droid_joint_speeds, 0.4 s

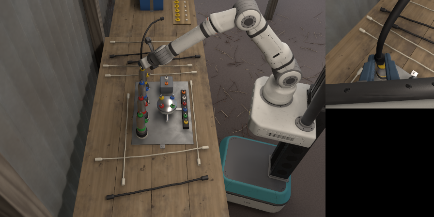R joints -17 35 93 -64 38 98, 743 85 1059, 61 -39 -69, -54 -84 0, 18. Torso joints 531. Base. Camera 337 1122 2057, 18 -61 -77, -96 -28 0

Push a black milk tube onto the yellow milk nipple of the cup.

[0.00, 0.00, 0.02, -0.05, 0.00, 0.04, 1.00, 0.000, 0.000, 0.000, 0.000]
